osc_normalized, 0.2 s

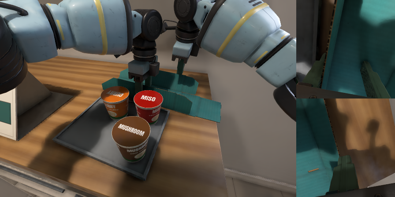R 694 -92 945, 22 -3 -97, 90 -37 22, 0. L 613 38 896, -7 3 -100, 93 -37 -8, 55. Base. Head 3 38. Camera 244 4 1160, 79 4 -61, 5 -100 0

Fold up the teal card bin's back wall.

[-0.101, 0.044, 0.022, 0.058, 0.152, -0.006, 0.41, 0.000, 0.000, 0.000, 0.000, 0.000, 0.000, -0.02, 0.000, 0.000, 0.000, 0.000, 0.000]
